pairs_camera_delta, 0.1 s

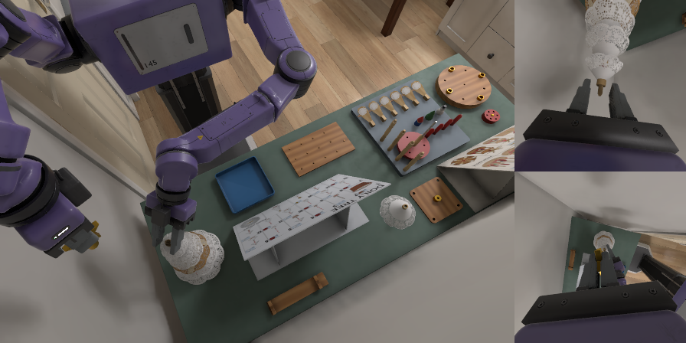R -244 91 395, -7 52 85, -77 -57 28, 10. L -206 163 650, -23 88 41, 92 33 -20, 36. Camera 973, -6 -39 -92

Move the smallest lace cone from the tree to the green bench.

R: position x=+0 y=+0 z=+0 grip=-10 | L: position x=+0 y=-1 z=+0 rotation rx=+0.0 ry=-0.2 rz=-0.5 grip=-36
